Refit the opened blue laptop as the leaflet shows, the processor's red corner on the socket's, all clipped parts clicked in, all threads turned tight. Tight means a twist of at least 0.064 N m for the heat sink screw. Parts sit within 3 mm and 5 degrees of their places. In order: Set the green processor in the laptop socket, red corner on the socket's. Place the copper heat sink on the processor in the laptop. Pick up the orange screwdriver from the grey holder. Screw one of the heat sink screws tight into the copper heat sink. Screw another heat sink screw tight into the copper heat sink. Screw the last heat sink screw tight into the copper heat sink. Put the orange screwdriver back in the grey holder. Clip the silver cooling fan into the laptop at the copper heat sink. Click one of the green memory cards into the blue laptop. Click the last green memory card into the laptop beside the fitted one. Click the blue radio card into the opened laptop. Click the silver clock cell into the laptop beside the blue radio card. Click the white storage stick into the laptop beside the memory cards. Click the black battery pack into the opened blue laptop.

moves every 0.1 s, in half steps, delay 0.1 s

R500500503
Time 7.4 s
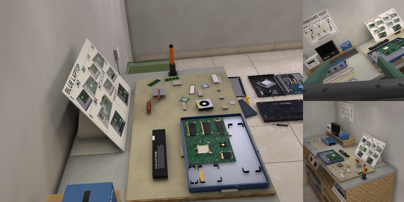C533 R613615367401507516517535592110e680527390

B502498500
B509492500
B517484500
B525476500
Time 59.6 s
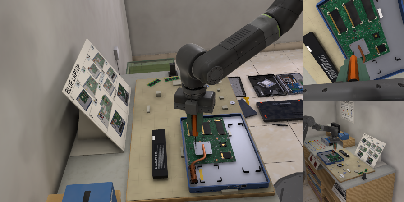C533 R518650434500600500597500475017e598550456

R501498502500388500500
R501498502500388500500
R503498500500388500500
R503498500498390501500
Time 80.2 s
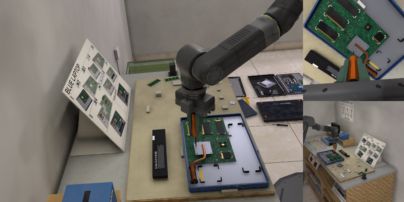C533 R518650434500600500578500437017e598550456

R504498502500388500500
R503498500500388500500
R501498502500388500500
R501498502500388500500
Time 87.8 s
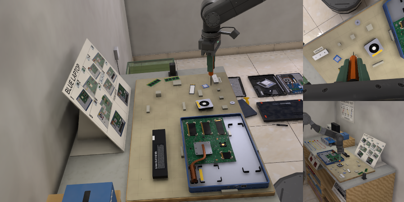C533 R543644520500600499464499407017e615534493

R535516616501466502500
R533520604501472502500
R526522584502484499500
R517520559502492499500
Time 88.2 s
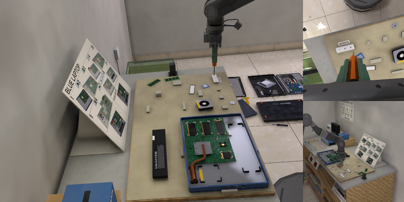C533 R551648544499600500487499401017e615535503

R509512532502498499500
R505502509502500499500
hold
hold
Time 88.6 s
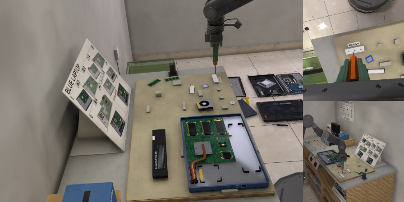C533 R552651550500600500489500401017e613537508

hold
hold
R500500497
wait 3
R502506496
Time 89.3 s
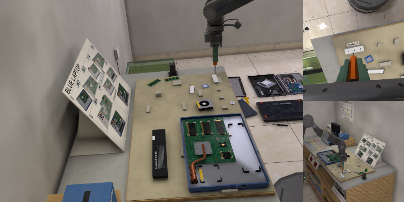C533 R552651550500600500489500401017e613537508

R502514493
R500514494
R502510499
R502508499
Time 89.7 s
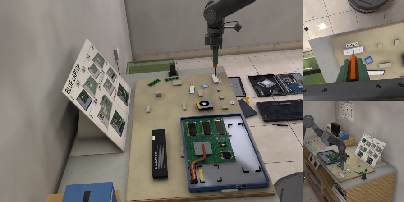C533 R552653549500600500489500401017e612538508

R502504499
R502502499
hold
hold
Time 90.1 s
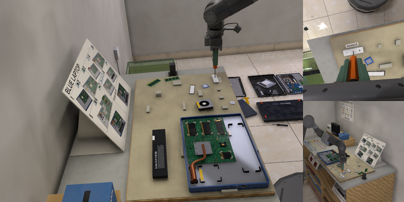C533 R552655549500600500488500401017e611538508

hold
hold
R501474489500492503500
R497454473501478504500
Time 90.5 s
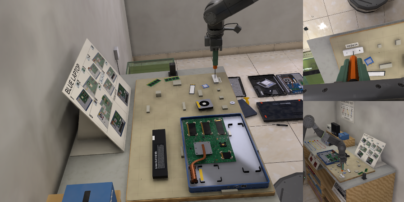C533 R552655549500600500488500401017e611538508

R491454438501452502500
R483466405500426500500
R480474390500412500500
R480480387500408497500
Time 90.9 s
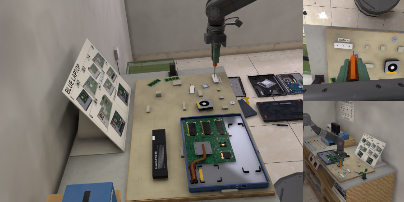C533 R549646536498600501524501403017e617534500

R479486385500408497500
R478490384499406498500
R481492384499406498500
R479492385499408498500
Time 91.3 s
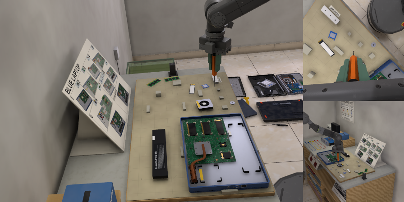C533 R544643511500600501582500442017e618532490

R479494385497408500500
R479496385497408500500
R479498385497408500500
R479498385497408500500
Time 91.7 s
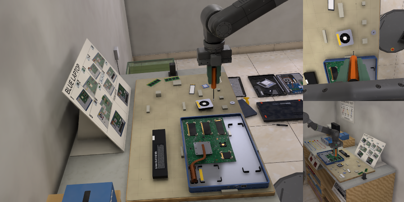C533 R540642485501600501599499510017e617533481

R479500385498410501500
R479502385498412501500
R479504385498414501500
R480506387498414501500
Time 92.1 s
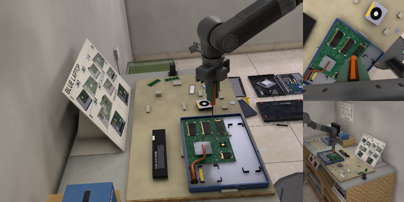C533 R535642460501600501570499572017e613536470

R482508391498418501500
R481512400498424501500
R485520423497442500500
R492524448497462500500
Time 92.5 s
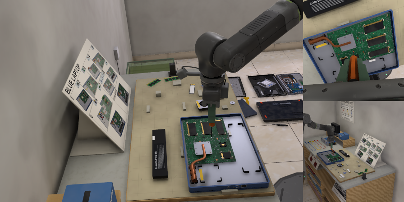C533 R530644435500600501514499599017e608542459

R497514476498482501500
R500502494500494500500
hold
hold
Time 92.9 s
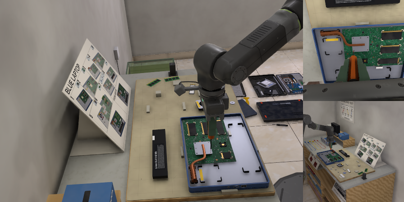C533 R529648428500600500496500600017e606545454

hold
hold
R503498503
R504498505
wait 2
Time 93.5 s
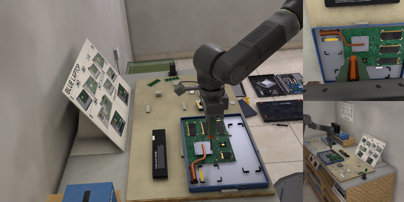C533 R529648428500600500496500600017e606545455

R501498502
hold
R501500502
R500506500
R500508500
R501506502
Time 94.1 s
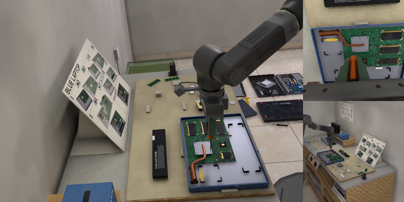C533 R528649428500600500496500600017e605545454

R503504500
R503502500
hold
R501502502
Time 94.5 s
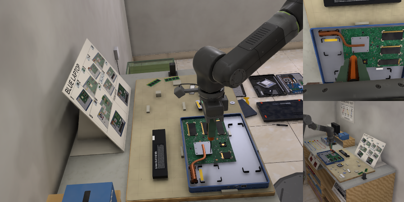C533 R528650428500600500496500600017e605546454

hold
hold
R501498502
R501494502
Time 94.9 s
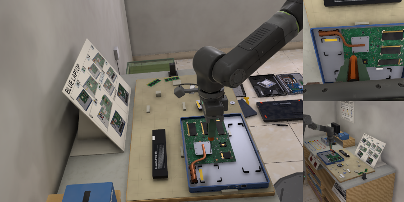C533 R528650428501600500496500600017e605546454

hold
hold
R503500503
R501502502
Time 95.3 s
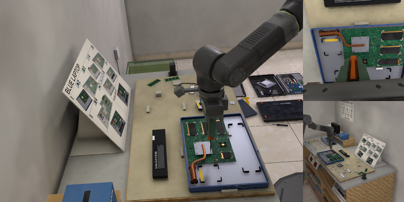C533 R528649428500600500496500600017e605546454

R501502502
R503502500
hold
hold
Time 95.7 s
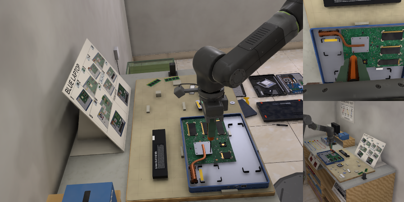C533 R528650428500600500496500600017e605546454

R501502502
hold
hold
R501498502
R501494502
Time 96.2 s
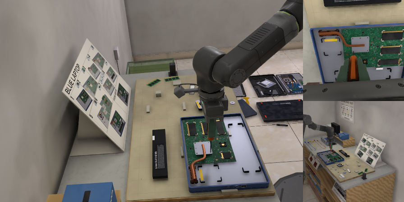C533 R528650428500600500496500600017e605546454

hold
hold
R501500502
R501502502
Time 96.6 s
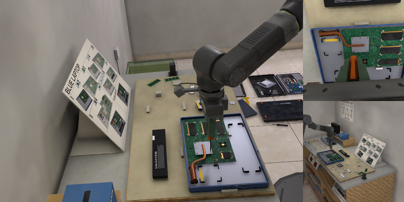C533 R528649428500600500496500600017e605546454

R501504502
hold
hold
R503498500
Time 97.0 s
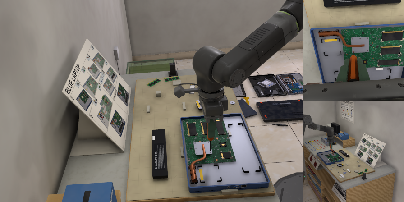C533 R528650428500600500496500600017e605546454

R503494500
hold
hold
R503500503
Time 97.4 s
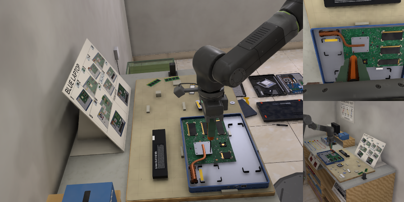C533 R528649428500600500496500600017e605546454

R501502502
R503504500
hold
R503502500
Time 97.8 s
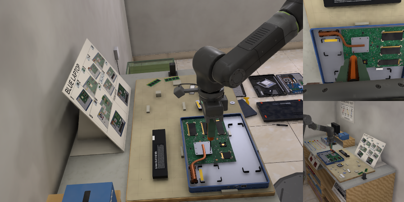C533 R528650428500600500496500600017e605546454

R501502502
hold
hold
R498496501
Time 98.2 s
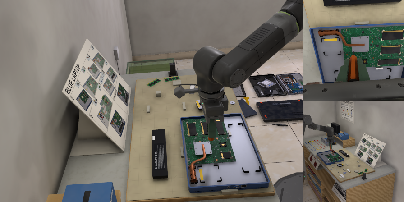C533 R529650428501600500496500600017e605546454

R498492501
hold
hold
R503500500
